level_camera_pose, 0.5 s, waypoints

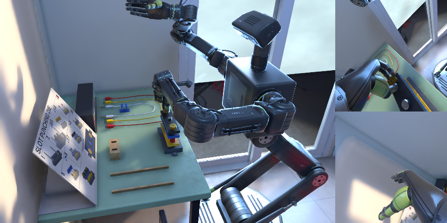R -115 251 1210, -72 -17 -67, -68 -2 73, 96, tips 15 -12 123, 21 106 124, 4 106 125, -13 107 122, -28 104 102. L -3 683 1133, 0 100 1, 3 1 -100, 18, tips 18 -29 124, 25 -63 125, 4 -62 125, -10 -41 57, -22 -41 52. Camera 815, 0 52 85, 100 0 0
R471563553428483433432498573096t500500500i500500500m500500500r500500500l500500500 L499671533500600501503501400018t500500500i500500500m500500500r500500500l500500500

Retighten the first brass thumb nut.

L499671533500600500462500408003t498465483i496521491m501517492r499498499l500498499
